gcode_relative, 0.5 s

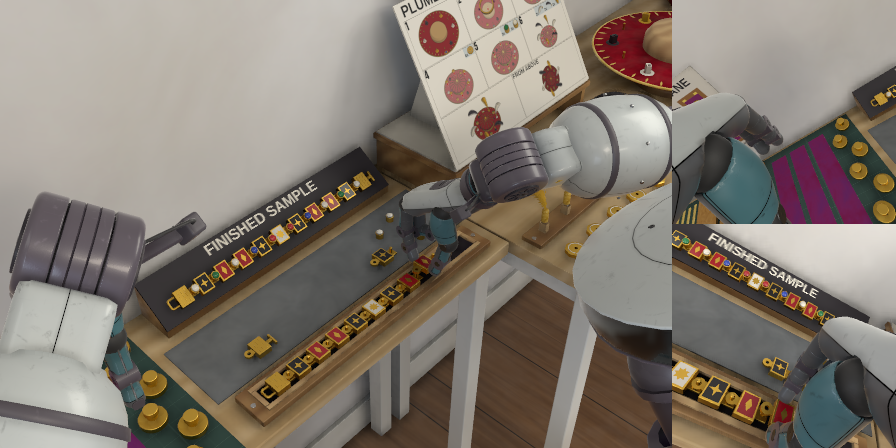R 642 -233 826, 1 10 -100, 100 -8 0, 13, tips 21 34 153, 23 80 155, 9 55 79. L 641 321 1079, 0 0 -100, -100 0 0, 119, tips 22 14 152, 30 -130 154, 6 -130 154. Base. Camera 72 514 1689, 55 -53 -64, -73 -69 -5

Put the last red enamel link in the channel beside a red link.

T1 G91 G1 X0.3 Y0.0 Z-10.0 A-0.3 B-0.4 C0.0 S14.3
T1 M100 (thumb) -1.0 -10.0 2.0
T1 M100 (index) -1.0 9.3 2.2
T1 M100 (middle) 0.0 -0.5 0.2
